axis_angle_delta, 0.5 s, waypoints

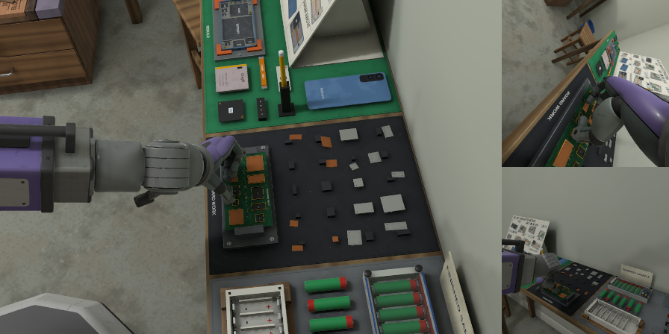R 621 11 26, 42 -18 -89, 23 97 -8, 12, tips 17 26 104, 18 69 105, 7 36 87, -9 31 78, -18 32 70. Base. Camera 553 -608 908, 10 58 -81, 95 -30 -10

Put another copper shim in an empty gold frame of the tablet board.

position: 0.3 -2.0 0.4; thumb: 0.0 0.0 0.0; middle: 0.0 0.0 0.0; ring: 0.0 0.0 0.0; little: 0.0 0.0 0.1
base: 0.0 0.0 0.0
